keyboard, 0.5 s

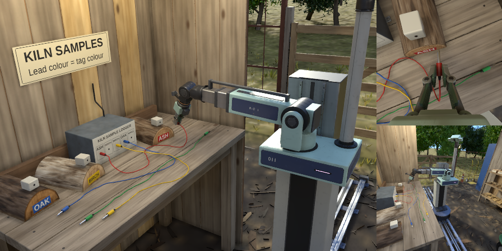R -83 691 1792, -28 87 41, 82 -1 58, 13. Base. Camera 1680, -1 37 93, 100 4 0

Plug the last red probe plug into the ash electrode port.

> a30 f7 s2 q9 x13
